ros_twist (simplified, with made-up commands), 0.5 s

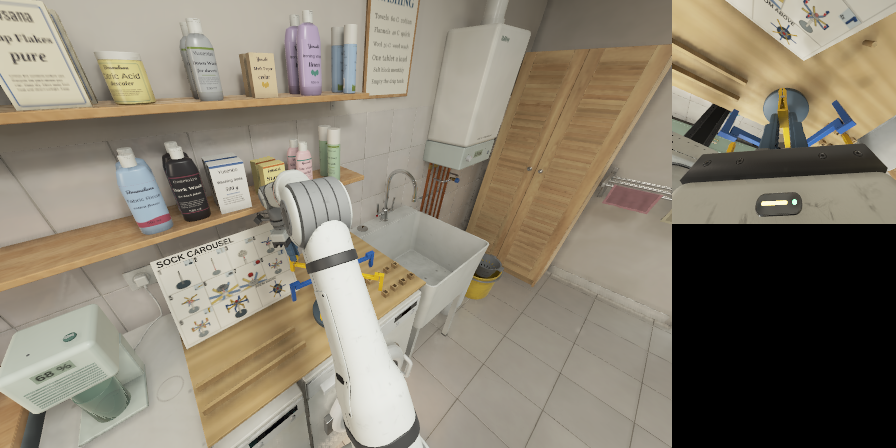R 649 -9 1138, -12 -17 -98, 80 -60 0, 13. Base. Camera 6 115 1658, 78 -34 -52, -40 -92 0

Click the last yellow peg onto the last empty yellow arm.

twist: {linear: {x: 0.000, y: -0.003, z: -0.044}, angular: {x: 0.00, y: 0.00, z: 0.00}}
gripper: {position: 0.000}
cmd_vel: {linear: {x: 0.000, y: 0.000}, angular: {z: 0.000}}
